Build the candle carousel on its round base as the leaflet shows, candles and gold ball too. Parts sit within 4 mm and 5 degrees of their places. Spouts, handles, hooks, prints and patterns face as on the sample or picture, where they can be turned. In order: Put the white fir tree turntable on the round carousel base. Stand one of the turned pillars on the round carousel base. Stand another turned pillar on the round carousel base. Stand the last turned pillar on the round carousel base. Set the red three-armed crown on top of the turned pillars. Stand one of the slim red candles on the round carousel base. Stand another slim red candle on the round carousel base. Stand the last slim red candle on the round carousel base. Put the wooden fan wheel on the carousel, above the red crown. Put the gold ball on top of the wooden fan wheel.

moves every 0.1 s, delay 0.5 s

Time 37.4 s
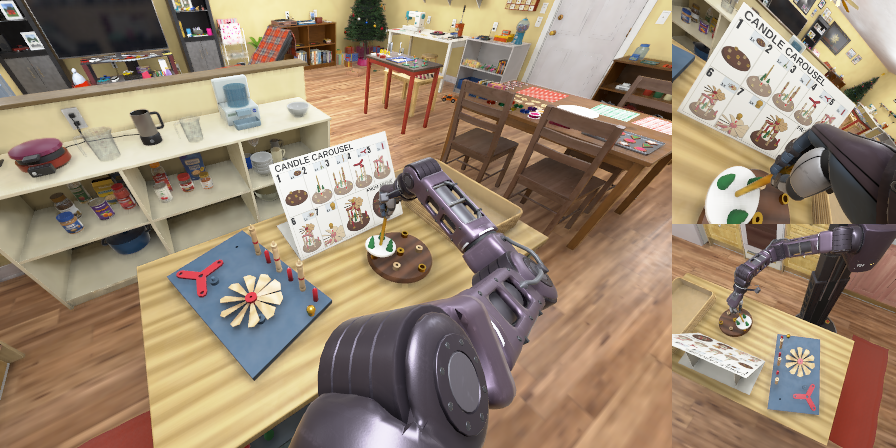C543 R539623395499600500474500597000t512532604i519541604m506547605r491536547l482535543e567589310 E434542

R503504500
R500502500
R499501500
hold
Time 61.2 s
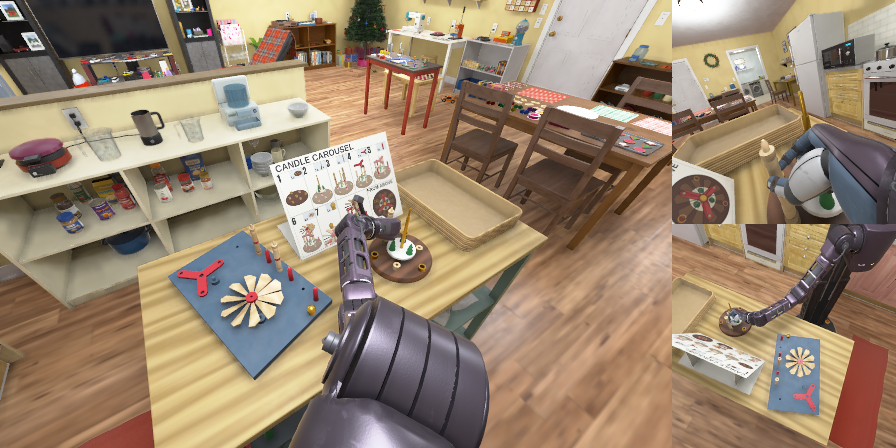C543 R542643409520556580597497478004t515527604i514550605m506538553r491536547l482535543e513620312 E434542

R499505499t500521492i504478489
R498510499t501525490i505474487
R498513499t500526489i505474486
R499515499
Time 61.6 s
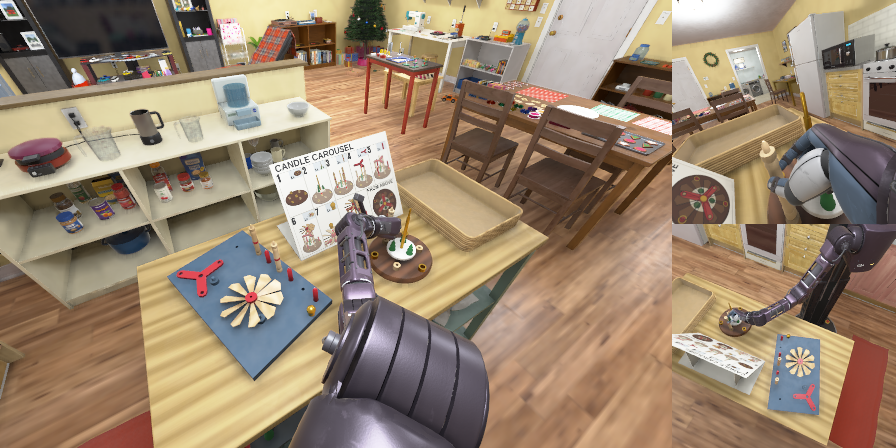C543 R542643408520556580597497477004t514527604i513550605m506538553r491536547l482535543e513620311 E434542

R499515500
R499514501t499527488i505475488
hold
Rt498524489i504479489
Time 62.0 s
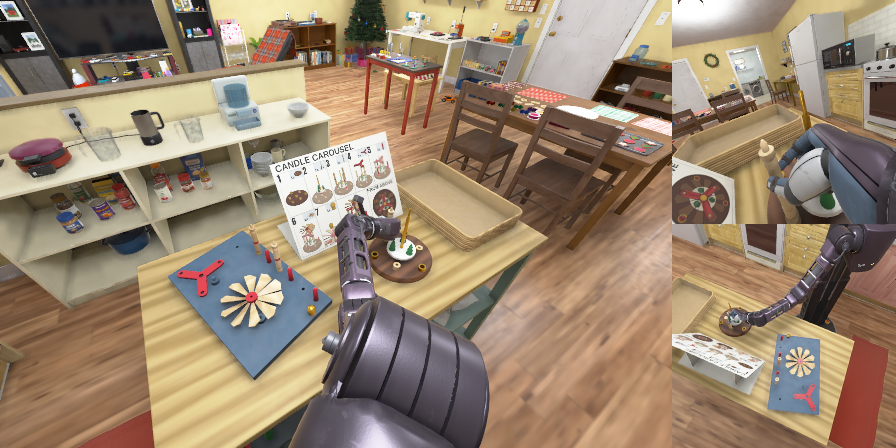C543 R542644409520555581597497478004t516527604i514549605m506538553r491536547l482535543e513619312 E434542

Rt499519491i504483491
Rt495493503i499504503m500499510r501498508l501498507
hold
Ri500501502
